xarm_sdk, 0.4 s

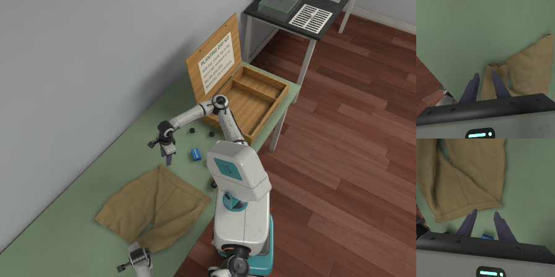R 442 -310 192, 9 4 -99, 60 -80 2, 50. L 468 173 93, 16 -24 -96, 71 -65 29, 38. Base. Camera 118 539 1621, 7 -58 -81, -99 -12 0
right.set_servo_cartesian([441.6, -309.6, 191.8, 178.6, -5.7, 37.1])
right.set_gripper_position(335)
left.set_servo_cartesian([468.1, 173.3, 92.9, 163.3, 3.8, 46.3])
left.set_gripper_position(249)
base.move(0.0, 0.0, 0.0)

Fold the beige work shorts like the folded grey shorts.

right.set_servo_cartesian([441.4, -309.7, 192.0, 178.6, -5.6, 37.1])
left.set_servo_cartesian([470.5, 178.3, 68.2, 153.6, 3.2, 35.7])
base.move(0.0, -0.1, 0.0)
